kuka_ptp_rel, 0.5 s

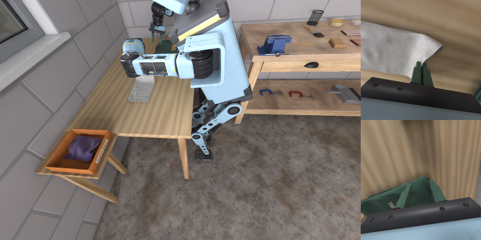R joints 141 76 -108 134 -94 82 -33, 408 -327 991, 26 1 -97, 97 1 26, 44. L joints 109 -6 -95 73 -98 82 80, 482 -111 866, 6 -2 -100, 0 -100 2, 3. Torso joints 415. Base. Camera 49 820 1481, 14 -62 -77, -99 -12 -8

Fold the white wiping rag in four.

R: GRIP(45.0)
L: PTP_REL {A1 1.77, A2 12.86, A3 4.26, A4 14.83, A5 1.26, A6 -1.78, A7 1.49}
L: GRIP(0.0)
